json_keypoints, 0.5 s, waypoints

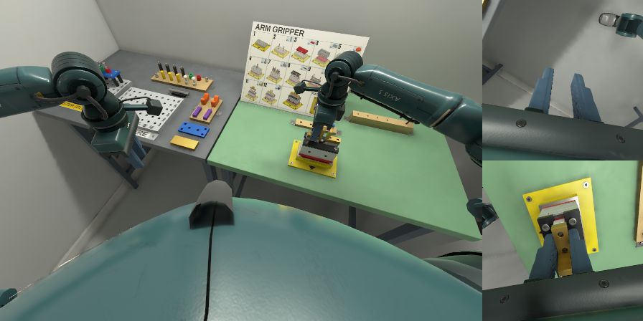R 486 -281 118, 0 -1 -100, 90 -43 0, 18. L 398 211 182, 0 0 -100, -100 -1 0, 24. Base. Head -6 55. Camera 100 -8 559, 57 -6 -82, -11 -99 0
{"right": {"points": [486.9, -280.8, 238.2, 469.4, -273.4, 118.2, 503.4, -289.5, 118.2]}, "left": {"points": [398.0, 210.4, 301.7, 376.1, 210.6, 181.7, 420.2, 210.9, 181.7]}, "base": [0.0, 0.0, 0.000], "head": [-0.108, 0.958]}

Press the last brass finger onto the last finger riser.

{"right": {"points": [486.8, -280.6, 240.2, 477.3, -277.1, 120.2, 495.5, -285.8, 120.2]}, "left": {"points": [398.7, 210.2, 301.6, 376.7, 210.5, 181.6, 420.8, 210.7, 181.6]}, "head": [-0.108, 0.957]}
